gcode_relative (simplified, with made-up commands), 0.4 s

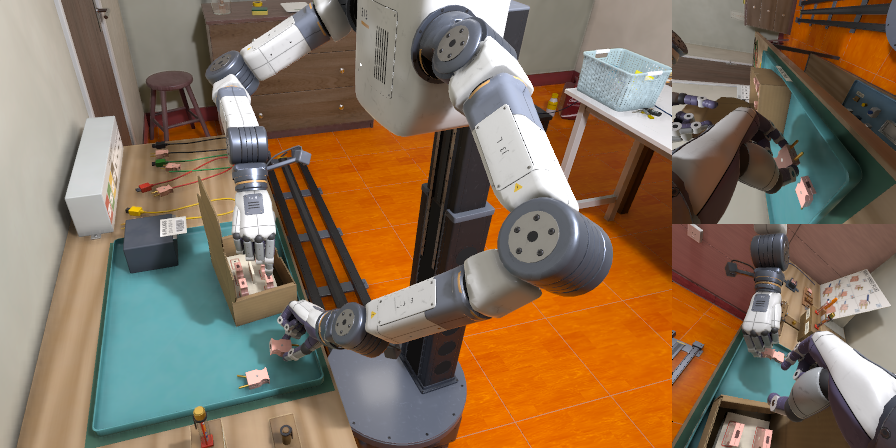R 398 139 169, -2 5 -100, 20 98 5, 22, tips 15 21 124, 15 73 125, 7 43 75, -10 40 66, -21 39 59. L 397 253 52, 61 -19 -77, 22 97 -6, 13, tips 15 -27 124, 15 -67 125, 7 -44 66, -10 -40 59, -21 -40 53. Base. Camera 540 865 792, -29 -75 -59, -94 35 1

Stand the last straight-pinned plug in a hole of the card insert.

T1 G91 G1 X3.7 Y39.0 Z7.3 A0.3 B7.5 C-2.9 S21.7
T2 G91 G1 X-8.7 Y-19.8 Z41.8 A-1.2 B-16.1 C-2.2 S0.0
T2 M100 (middle) 0.0 -1.0 -2.1
T2 M100 (ring) 0.1 -1.0 -1.2
T2 M100 (little) -0.2 -0.5 -1.1
